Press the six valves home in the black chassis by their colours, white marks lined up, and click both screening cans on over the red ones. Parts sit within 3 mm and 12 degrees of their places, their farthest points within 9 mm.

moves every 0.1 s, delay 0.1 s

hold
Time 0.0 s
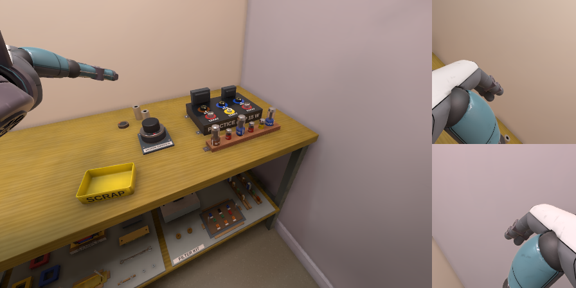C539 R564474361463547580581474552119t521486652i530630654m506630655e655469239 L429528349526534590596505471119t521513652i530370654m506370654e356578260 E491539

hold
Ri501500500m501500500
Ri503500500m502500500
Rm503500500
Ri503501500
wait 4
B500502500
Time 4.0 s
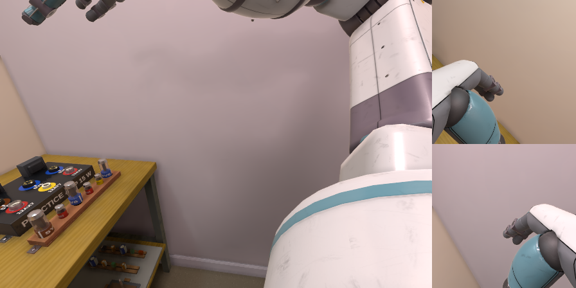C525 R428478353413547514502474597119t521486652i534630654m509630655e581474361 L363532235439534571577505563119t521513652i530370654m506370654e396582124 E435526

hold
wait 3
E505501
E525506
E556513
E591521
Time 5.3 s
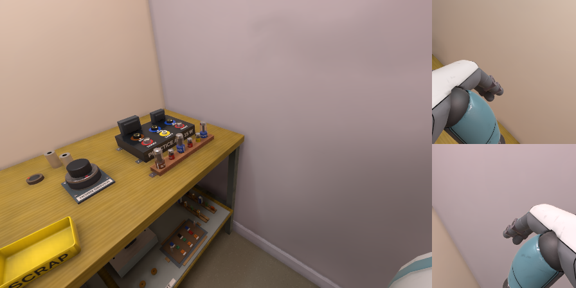C534 R519475373439547564560474576119t521486652i534630654m509630655e644471287 L395529319495534594600505503119t521513652i530370654m506370654e354579211 E472535

hold
hold
hold
hold
hold
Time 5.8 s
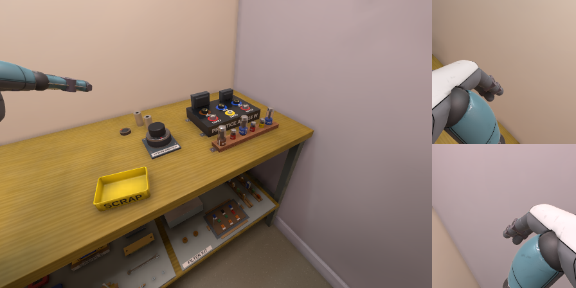C537 R550474366455547576576474560119t521486652i534630654m509630655e653470253 L418528341516534592598505481119t521513652i530370654m506370654e353578245 E485538

hold
hold
R501501501498498504500t500502501i500497501m500497500
R503502503496496508500t500506501i500494501m500494500
R506504505493494512500t500509501i500491501m500491500
R507505506492492514500t500511501i500490500m500490500
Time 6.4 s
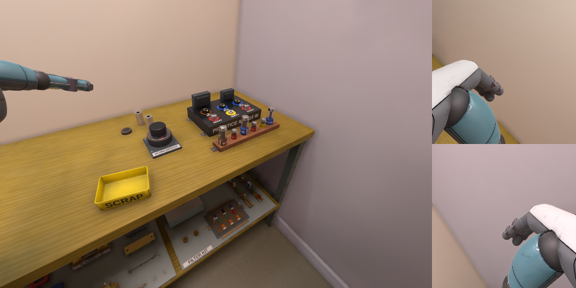C537 R551475367447546571575485565112t521491653i534623655m509624654e657476254 L418528341517534592598504481119t521513652i530370654m506370654e354578246 E486538

R506506506492491516500t500511501i500490500m500489500
R506506506492491516500i500490500m500489500
R505506506492492516500i500490500m500489500
R505507505493492516500t500501498i500489500m500489500
R505508505493492516500t500505499i500489500m500489500
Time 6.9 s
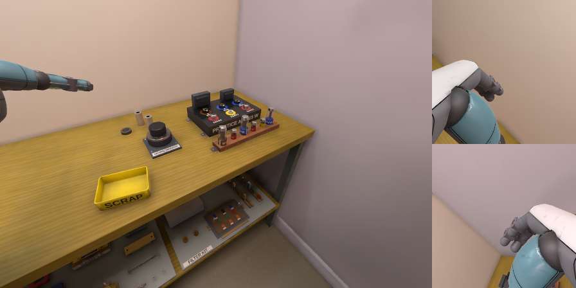C537 R553477369425536556564516575084t522503654i534607655m509607654e665494258 L418528341517534592598504481119t521513652i530370654m506370654e354578246 E486538

R506508505493491516500t500508500i500489500m500489500
R506507505493491517500t500510500i500489500m500489500
R505508505494491517500t500511500i500489500m500489500
R505508505494492517500t500510500i500489500m500489500
R504509504494492517500t500510500i500494500m500495500
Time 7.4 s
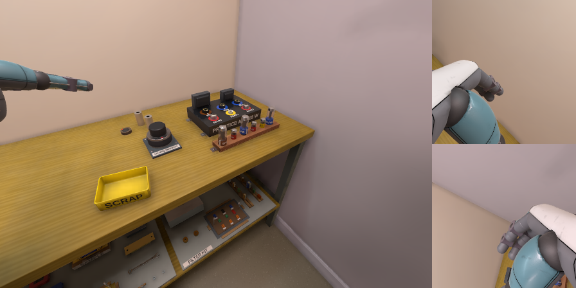C537 R555480371410517539542542580052t522517654i534589655m509589655e670513261 L418528341517534592598505481119t521513652i530370654m506370654e353578246 E486538

R504509504494492517500t500510500i500496500m500495500
R505510504494493517500t500511500
R505511504494493517500t500502499i500497499m500497499
R504510503494493518500t501512497i499493498m500493498
R504510503495493518500t500502500i499500500m501500500
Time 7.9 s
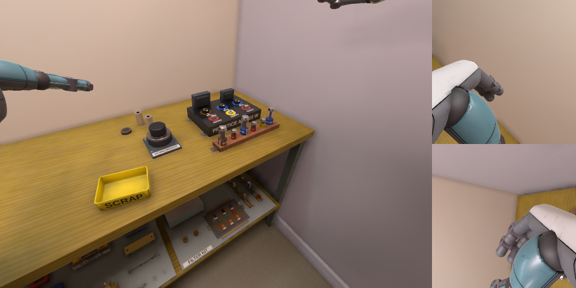C537 R557484372404494527519559579036t522527653i534584654m509584654e671528263 L418528341517534592598505481119t521513652i530370654m506370654e353578246 E486538

R503510503495494518500t500503500i499500500m501500500
R502511503495495518500t500510498i500496499m500497499
R502511502494495518500t499500501i501502501m500502501
R502510502494495518500i501503501
R501509503495496519500m500504501
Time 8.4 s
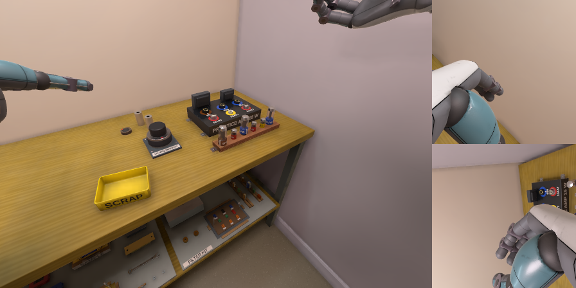C537 R559488373410462520487568572029t521533653i534583655m509583654e671548264 L418528341517534592598505481119t521513652i530370654m506370654e353578246 E486538

R499510503495496519500t500498500e497525499
R498509504494497519500e496523501
R497508505494498518500e495523503
R496507505494498518500e494523504
R496507506494498518500e494520504
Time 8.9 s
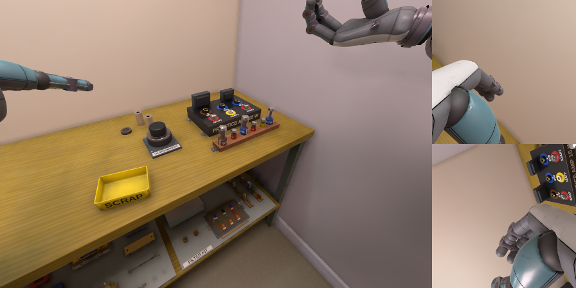C537 R558491376426436521460567563033t521531653i534585655m509585654e669561264 L418528341517534592598505481119t521513652i530370654m506370654e354578246 E486538

R496507507493499519500e493519506
R496507508493500519500e493520506
R496506508493500519500e493519506
R497506508493500518500e493517506
R497507508493500518500e493514507
